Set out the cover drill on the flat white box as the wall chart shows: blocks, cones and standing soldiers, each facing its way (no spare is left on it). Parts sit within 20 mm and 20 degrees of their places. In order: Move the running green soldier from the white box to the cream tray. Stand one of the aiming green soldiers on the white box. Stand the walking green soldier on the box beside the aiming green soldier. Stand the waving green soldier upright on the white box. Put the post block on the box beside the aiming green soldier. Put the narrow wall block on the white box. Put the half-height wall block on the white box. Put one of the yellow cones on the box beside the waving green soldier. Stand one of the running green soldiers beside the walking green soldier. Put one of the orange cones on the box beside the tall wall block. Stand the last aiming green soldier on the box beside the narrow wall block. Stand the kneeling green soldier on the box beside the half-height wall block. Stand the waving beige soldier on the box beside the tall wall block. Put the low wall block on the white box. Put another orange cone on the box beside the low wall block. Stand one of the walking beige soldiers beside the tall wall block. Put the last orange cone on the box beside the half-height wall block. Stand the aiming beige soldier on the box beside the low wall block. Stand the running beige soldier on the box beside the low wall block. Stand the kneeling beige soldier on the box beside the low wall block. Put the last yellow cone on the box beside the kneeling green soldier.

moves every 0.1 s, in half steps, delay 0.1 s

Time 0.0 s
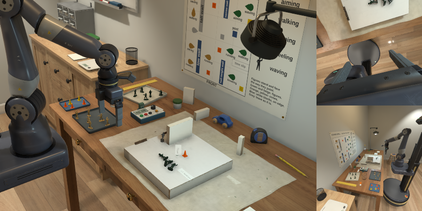C526 R457647526501600501561500421110e385545527

hold
R500494500
R500482500e500482500
R500466500e500464500
R500454500e497456500
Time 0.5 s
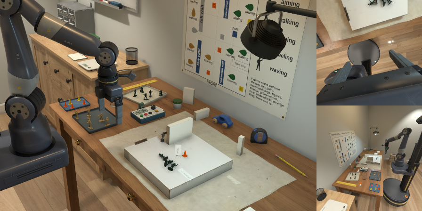C526 R457644526501600501561500421110e385544528

R500448500e494458501
R500454500e497460500
R500458500e500460500
R501462498e503460500
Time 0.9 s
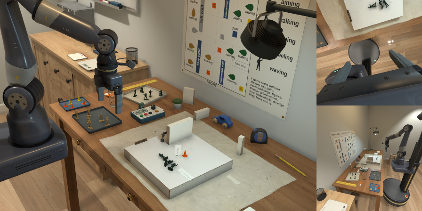C526 R457635526501600501561500421110e384534528

R501468498e504460501
R500482500e507468500
hold
hold
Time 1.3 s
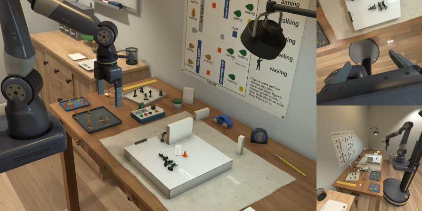C526 R457628526501600501561500421110e385526527

hold
hold
hold
B504499500
B514498500
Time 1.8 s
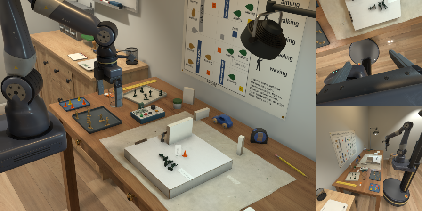C526 R457628526501600501561500421110e385526527

B528496500
B541494500
B551493500
B557492500
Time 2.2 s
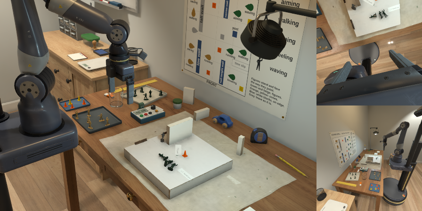C526 R469628532501600501561500421110e395526533

B560492499
B559492499
B556492500
B548493500
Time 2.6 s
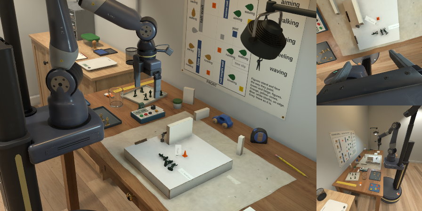C526 R492628545501600501561500421110e417526545

B536495500
B523497500
hold
hold
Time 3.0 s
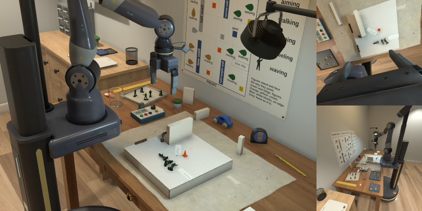C526 R505628552500600501561500421110e432526554

R497498498
hold
hold
hold
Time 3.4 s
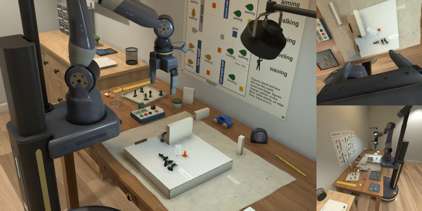C526 R504628552501600501561500421110e432526554

hold
R502520491500498500492
R503544480500498500478
R505564469500496500500
R509576464500496500473
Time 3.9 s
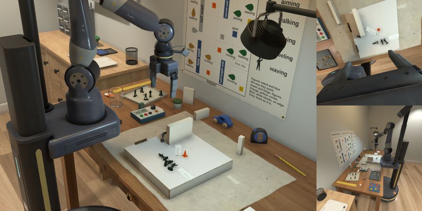C526 R504633550501600501561500421101e435526553

R507582463500496500500
R509584462500494500477
R509584462
R509584462498496499480
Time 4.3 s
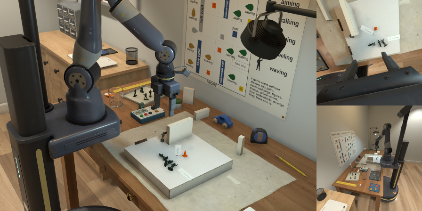C526 R506650542500600501564501423066e451529550

R506582462498494499500
R506580462500494500481
R507580463500496500500
R508576466498496499490
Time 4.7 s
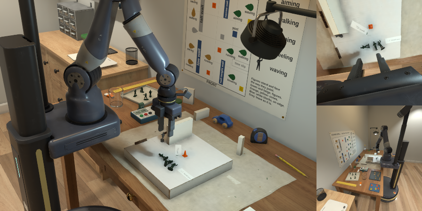C526 R508669533500600501567501426037e470536543

R506558475498496499500
R502538484
R500516493
R500504497
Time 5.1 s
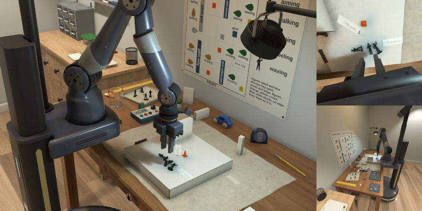C526 R509681528500600500569500427027e482545536

hold
hold
R501516498500496500497
R500534497500494500496
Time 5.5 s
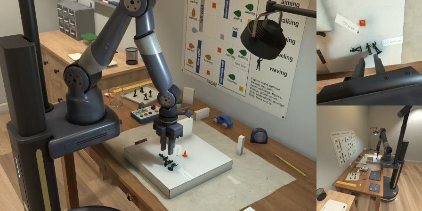C526 R509683527500600500569500427027e482545536

R500540497
R500534497500498500497
R498526499
R497520500
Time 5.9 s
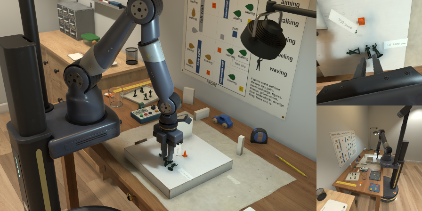C526 R510690526500600500571500429020e488551533

R500510500
R500504500
hold
R500498500500500500497
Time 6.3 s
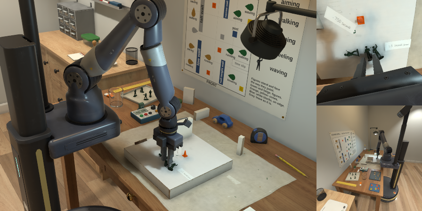C526 R510693526500600500571500430020e491553532

hold
R499500502500500500497
R499500502
R500500500500500500497
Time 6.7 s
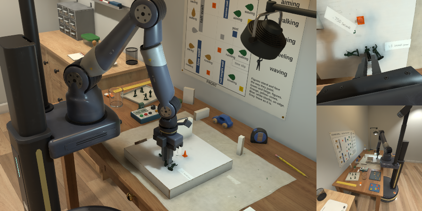C526 R510693526500600500571500430014e491553532

hold
hold
hold
R497496500
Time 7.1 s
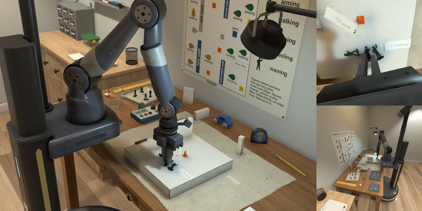C526 R510693526500600500571500430012e491553532

R497480500
R500466500
R500460500
R497464500
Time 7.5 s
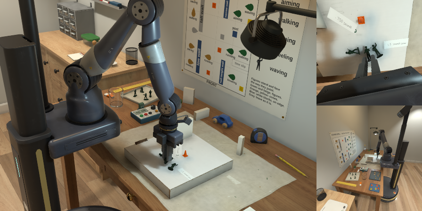C526 R510689526500600500571500430012e488550533

R497478500
R500494500
hold
R500500500
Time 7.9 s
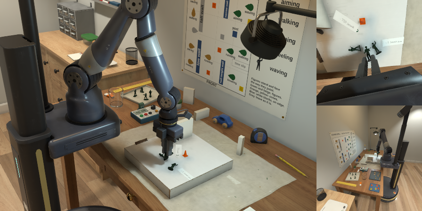C526 R510685526500600500571500430012e484546535

R500496500
R499476502
R499454504500498500500
R496434519500494500500
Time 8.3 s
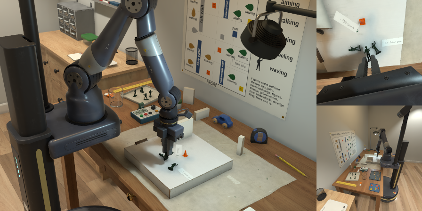C526 R510683526500600500571500430012e482545535

R493424540500490500500
R488436570500484500500
R484460595500476500500
R482480611500472500500
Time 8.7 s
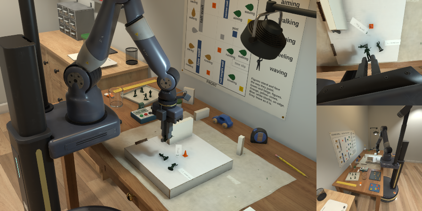C526 R509669533500600500575500434012e469536544

R481494620500470500500
R479500622502470501500
R479502622502470501500
R481502620502470501500
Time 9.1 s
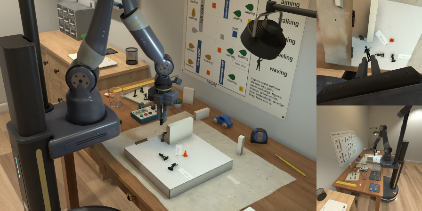C526 R504666561500600499589500454012e464533557

R481500623502468501500
R480500625503468500500
R479502622503470500500
R481502620502470501500
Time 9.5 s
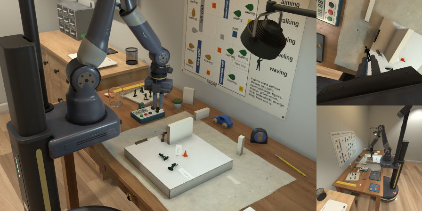C526 R500665584500600499596500473012e462534570

R481502623502470501500
R481502623502470501500
R481502623503470500500
R481502623503470500500
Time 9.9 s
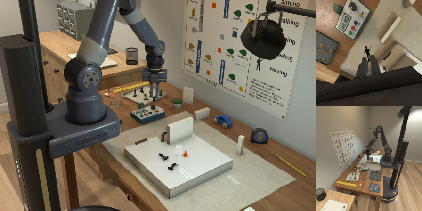C526 R495666614500600499600500498012e461537583

R481502623502468501500
R481502623502468501500
R481502623502470501500
R481502620500470500500
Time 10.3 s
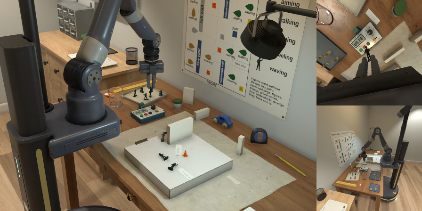C526 R491666641500600499598500521012e460543597

R481502623500470500500
R480500625503470500500
R481500620503470500500
R482500618502470501500
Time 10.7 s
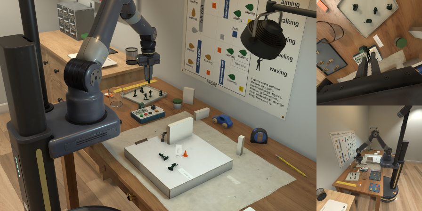C526 R486666668500600499590500543012e458552611

R482504618502470501500
R482520608502472501500
R484536595503476500500
R490556567503484500500
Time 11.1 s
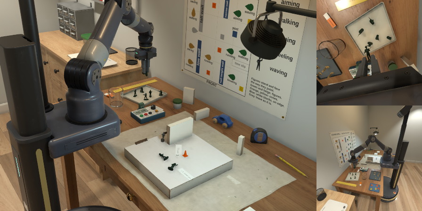C526 R482668693500600499578501562012e456567625

R493568540501490498500
R497574518500494500500
R498572506
R501570498
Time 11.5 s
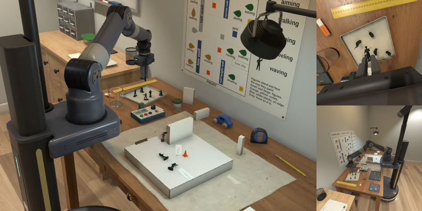C526 R480681704500600499572501569012e456583634

R500568497503500500500
R500564497
R500556497
R500538497
